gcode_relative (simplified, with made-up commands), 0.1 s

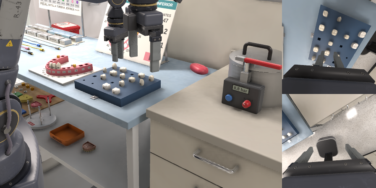R 443 -139 253, 0 1 -100, -12 -99 -1, 110. L 591 277 115, 0 0 -100, -86 -51 0, 30. Base. Camera 35 -781 511, 48 77 -42, 85 -53 -1

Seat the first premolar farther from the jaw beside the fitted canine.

T2 G91 G1 X17.2 Y-18.9 Z-0.7 A-0.6 B0.0 C-2.9 S30.0
